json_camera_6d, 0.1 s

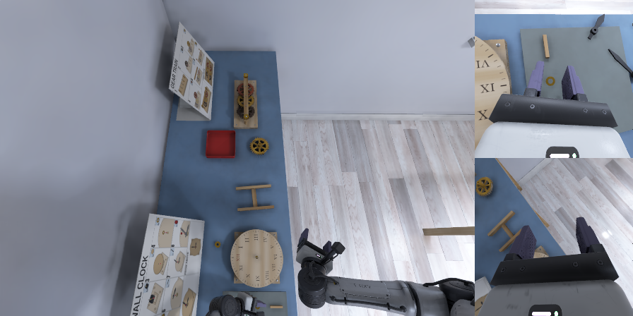R 266 281 695, 38 -39 84, 87 47 -18, 71. L 83 578 774, 76 42 50, -26 90 -35, 34. Base. Head 0 69. Camera 984, 0 -36 -93
{"right": {"position": [0.266, 0.281, 0.695], "rotation": [0.321, -0.796, -0.513, 0.867, 0.465, -0.180], "gripper": 0.071}, "left": {"position": [0.083, 0.578, 0.774], "rotation": [0.597, -0.137, -0.791, -0.260, 0.899, -0.351], "gripper": 0.034}, "base": [0.000, 0.000, 0.000], "head": [0.001, 1.202]}

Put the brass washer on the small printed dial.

{"right": {"position": [0.266, 0.281, 0.695], "rotation": [0.320, -0.798, -0.511, 0.868, 0.463, -0.180], "gripper": 0.071}, "left": {"position": [0.083, 0.583, 0.786], "rotation": [0.591, -0.132, -0.796, -0.260, 0.903, -0.343], "gripper": 0.034}, "base": [0.000, 0.000, 0.000], "head": [0.001, 1.201]}
